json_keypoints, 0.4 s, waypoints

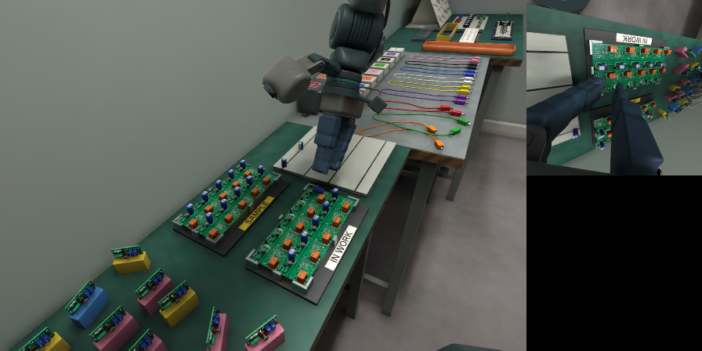R 535 100 85, -6 47 -88, 13 88 46, 18. Base. Camera 285 518 424, 57 -57 -59, -75 -65 -9
{"arm": {"points": [542.7, 42.9, 190.2, 533.0, 83.1, 75.9, 538.0, 116.5, 93.6]}, "base": [0.0, 0.0, 0.000]}

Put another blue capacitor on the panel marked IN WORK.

{"arm": {"points": [547.7, 49.0, 179.3, 534.9, 81.8, 63.0, 531.9, 116.2, 79.3]}, "base": [0.0, 0.2, 0.000]}
